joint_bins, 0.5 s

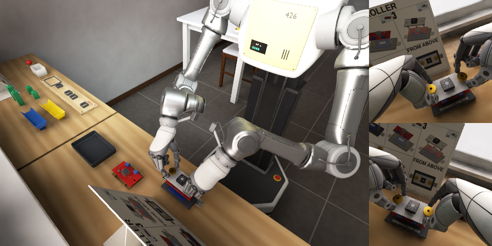R joints 24 14 -33 110 13 -80 53, 624 -48 76, 0 34 -94, 100 0 0, 17, tips 15 27 134, 17 73 135, 7 47 80, -11 44 71. L joints 28 22 -41 110 16 -77 63, 625 42 75, 0 -34 -94, -100 0 0, 17, tips 15 -27 134, 16 -74 135, 7 -47 80, -11 -43 72. Torso joints 756. Base. Camera 924 273 690, -55 -49 -68, -66 75 0

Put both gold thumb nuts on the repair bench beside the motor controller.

128 128 128 127 128 129 128 43 128 128 128 128 128 128 128 128 128 128 128 128 127 129 128 129 128 128 128 40 128 128 128 128 128 128 128 128 128 128 128 128 128 128 128 128
